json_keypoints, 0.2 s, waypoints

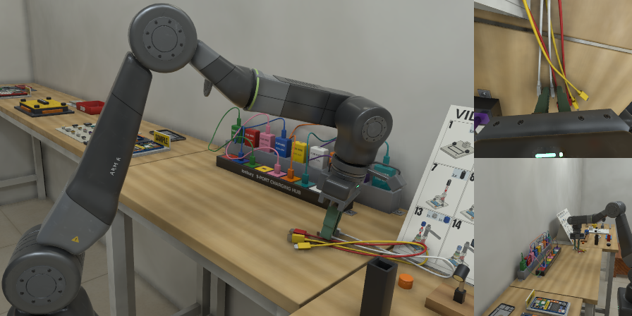R 504 -265 21, -5 17 -98, -96 -27 0, 15. Base. Camera -130 -672 385, 65 70 -29, 74 -67 4
{"arm": {"points": [509.7, -285.7, 139.0, 520.5, -260.5, 20.9, 487.0, -269.8, 20.9]}, "base": [0.0, 0.0, 0.000]}

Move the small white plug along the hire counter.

{"arm": {"points": [509.7, -286.2, 136.5, 520.5, -261.0, 18.4, 487.0, -270.4, 18.4]}, "base": [-0.2, 0.0, 0.000]}
